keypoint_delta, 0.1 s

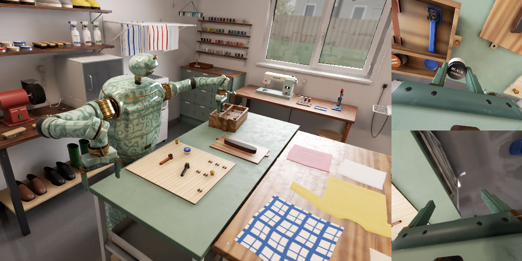R -309 582 762, 1 100 0, -72 0 -70, 110. L 211 605 1661, 0 100 -1, -44 -1 -90, 40. Base. Camera 757, 3 42 91, 100 -7 0

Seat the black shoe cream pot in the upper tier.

L518504559504500509496499494 B500500500
